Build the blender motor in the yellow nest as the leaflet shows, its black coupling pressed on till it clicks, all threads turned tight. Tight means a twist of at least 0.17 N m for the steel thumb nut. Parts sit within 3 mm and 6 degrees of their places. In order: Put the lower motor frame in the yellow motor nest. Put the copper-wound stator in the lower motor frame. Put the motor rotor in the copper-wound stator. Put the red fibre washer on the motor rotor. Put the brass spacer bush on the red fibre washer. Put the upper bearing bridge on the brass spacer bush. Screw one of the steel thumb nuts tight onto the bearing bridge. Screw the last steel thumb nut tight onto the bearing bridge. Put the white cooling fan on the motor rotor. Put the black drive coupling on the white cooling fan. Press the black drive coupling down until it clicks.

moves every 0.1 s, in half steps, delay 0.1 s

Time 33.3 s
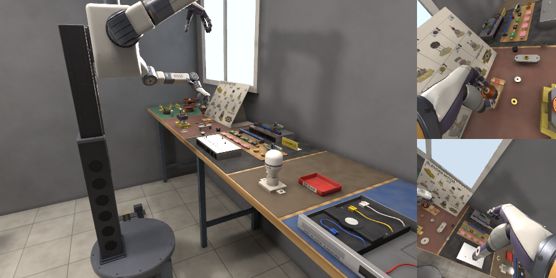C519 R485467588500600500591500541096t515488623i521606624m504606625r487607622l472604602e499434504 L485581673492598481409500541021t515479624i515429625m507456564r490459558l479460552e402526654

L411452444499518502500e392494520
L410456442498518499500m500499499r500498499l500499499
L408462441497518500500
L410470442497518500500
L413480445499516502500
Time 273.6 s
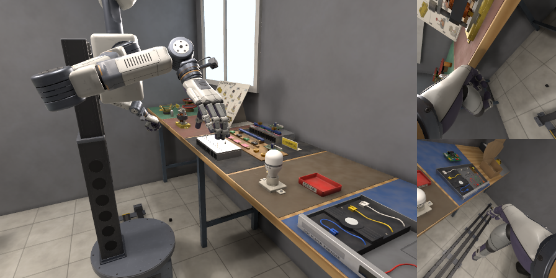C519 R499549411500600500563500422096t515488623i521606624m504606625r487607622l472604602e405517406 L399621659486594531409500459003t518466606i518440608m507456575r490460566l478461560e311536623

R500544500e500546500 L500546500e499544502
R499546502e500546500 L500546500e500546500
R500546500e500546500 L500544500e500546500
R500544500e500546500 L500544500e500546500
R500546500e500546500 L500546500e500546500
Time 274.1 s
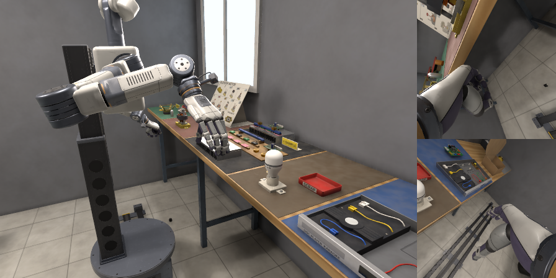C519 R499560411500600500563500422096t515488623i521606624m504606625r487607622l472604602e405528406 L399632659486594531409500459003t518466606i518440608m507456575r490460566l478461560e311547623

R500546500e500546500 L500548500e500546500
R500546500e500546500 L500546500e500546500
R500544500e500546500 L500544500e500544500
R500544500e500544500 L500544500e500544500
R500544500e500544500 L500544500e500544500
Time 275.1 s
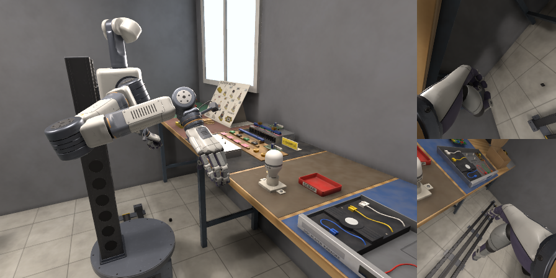C519 R499581411500600500563500422096t515488623i521606624m504606625r487607622l472604602e405550406 L399654659486594531409500459003t518466606i518440608m507456575r490460566l478461560e311569623

R500542500e500542500 L500540500e500542500
R500546500e500544500 L500544500e500544500
R500544500e500544500 L500544500e500544500
R500542500e500544500 L500544500e499542502
R500540500e500544500 L500542500e499542502
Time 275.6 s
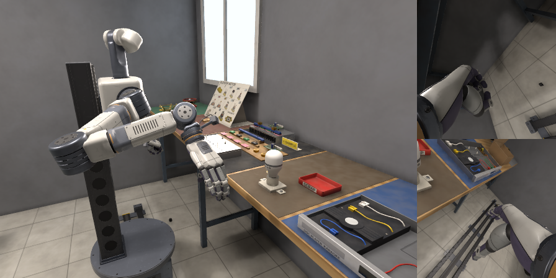C519 R499592411500600500563500422096t515488623i521606624m504606625r487607622l472604602e405561406 L399664659486594531409500459003t518466606i518440608m507456575r490460566l478461560e311579623

R500546500e500544500 L500546500e500546500
R500546500e500546500 L500546500e500546500
R500548500e500546500 L500548500e500548500
R500546500e500548500 L500546500e500546500
R500546500e500546500 L500544500e500546500
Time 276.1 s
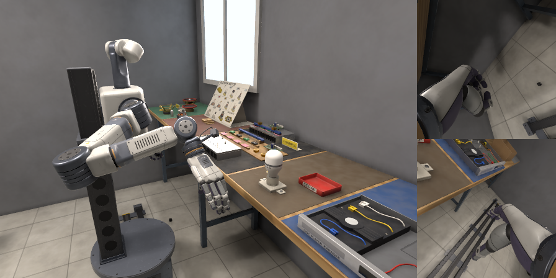C519 R499603411500600500563500422096t515488623i521606624m504606625r487607622l472604602e405571406 L399675659486594531409500459003t518466606i518440608m507456575r490460566l478461560e311590623

R500546500e500546500 L500546500e500546500
R500548500e500546500 L500548500e500548500
R500546500e500548500 L500548500e500546500
R500542500e500546500 L500542500e499544502
R500536500e503546500 L500536500e497538503
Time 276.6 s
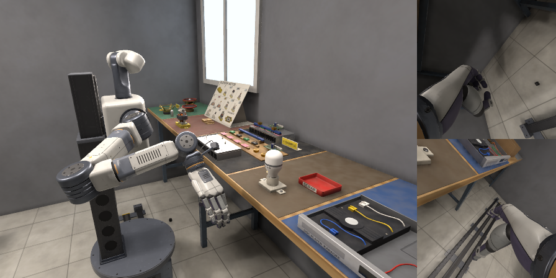C519 R499614411500600500563500422096t515488623i521606624m504606625r487607622l472604602e405583406 L399686659486594531409500459003t518466606i518440608m507456575r490460566l478461560e311602623

R500530500e503540500 L500528500e497532503
R500522500e503530500 L500522500e499524502
R500514500e500516500 L500514500e499516502
L500508500e500508500
Le500502500
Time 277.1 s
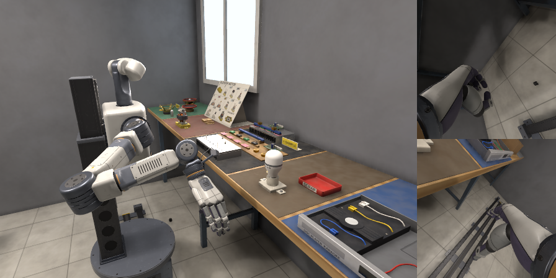C519 R499620411500600500563500422096t515488623i521606624m504606625r487607622l472604602e405591406 L399692659486594531409500459003t518466606i518440608m507456575r490460566l478461560e311609624

hold
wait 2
R500504500 L500502500
R500508500e500508500 L500508500e500508500
R500518500e500518500 L500518500e500518500
R500528500e500530500 L500528500e500528500
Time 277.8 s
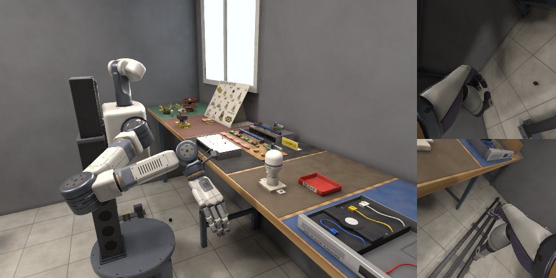C519 R499621411500600500563500422096t515488623i521606624m504606625r487607622l472604602e405592406 L399693659486594531409500459003t518466606i518440608m507456575r490460566l478461560e311609624

R500536500e500538500 L500538500e500536500
R500546500e499544502 L500546500e501546498
R500554500e497544500 L500554500e501552496
R500558500e497546500 L500556500e501554496
R500552500e497546500 L500552500e501550498
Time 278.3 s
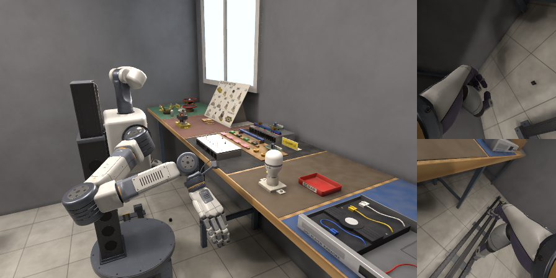C519 R499631411500600500563500422096t515488623i521606624m504606625r487607622l472604602e405601406 L399704659486594531409500459003t518466606i518440608m507456575r490460566l478461560e311619623

R500546500e500546500 L500548500e500546500
R500544500e500544500 L500546500e500544500
R500544500e500544500 L500542500e500542500
R500542500e500542500 L500540500e499542502
R500544500e500546500 L500544500e499544502
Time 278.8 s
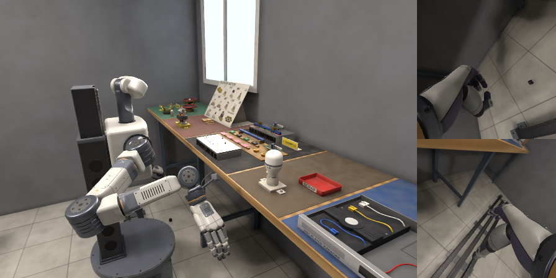C519 R499643411500600500563500422096t515488623i521606624m504606625r487607622l472604602e405612406 L399715659486594531409500459003t518466606i518440608m507456575r490460566l478461560e311630623

R500546500e500546500 L500548500e500548500
R500548500e500548500 L500548500e500546500
R500548500e500546500 L501546498e500546500
R500546500e500546500 L500544500e500544500
R500544500e500544500 L500544500e500544500
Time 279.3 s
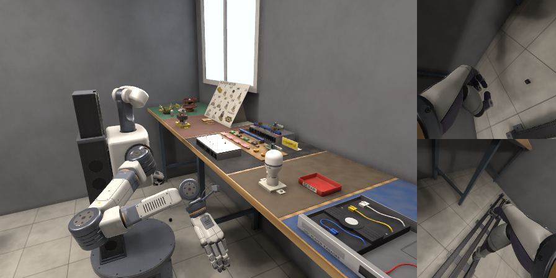C519 R499654411500600500563500422096t515488623i521606624m504606625r487607622l472604602e405623406 L399726659486594531409500459003t518466606i518440608m507456575r490460566l478461560e311641623

R500540500e500544500 L500542500e500542500
R500540500e500542500 L500542500e500542500
R500544500e500542500 L500544500e500544500
R500546500e500544500 L500544500e500546500
R500546500e500548500 L500546500e500546500
